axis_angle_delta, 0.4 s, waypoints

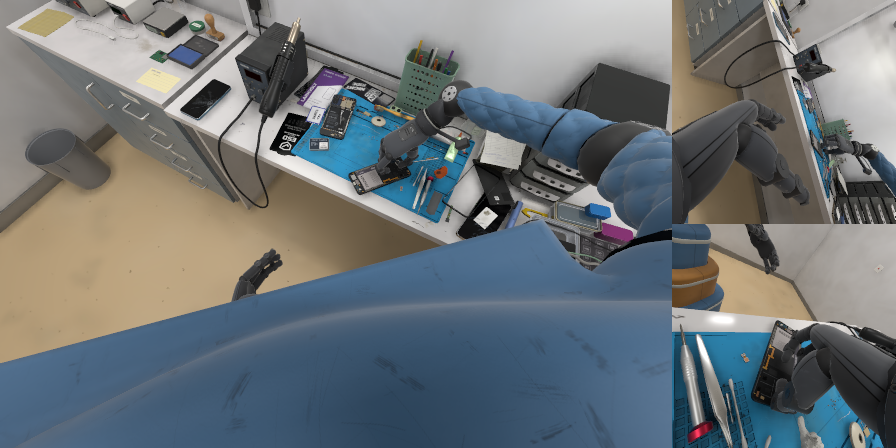R 480 -275 766, 0 3 -100, 2 100 3, 14, tips 17 24 107, 26 66 108, 6 44 74, -13 40 66. L 266 69 787, 24 -97 8, -91 -19 37, 96, tips 17 13 122, 29 -106 124, 6 -107 125, -18 -107 121. Head -15 66. Camera 104 -16 1370, 39 -10 -92, -26 -97 0

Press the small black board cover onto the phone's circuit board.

right position: 0.0 0.0 -0.7; rotation: -0.71 0.33 0.62 0.1; gripper: 1.7; thumb: 0.0 -0.1 0.0; index: 0.1 0.4 0.1; middle: 0.0 0.0 0.1; ring: 0.0 0.0 0.0
left position: 0.0 0.1 0.0; rotation: 0.05 -1.00 0.03 0.1
head: -0.1 0.0
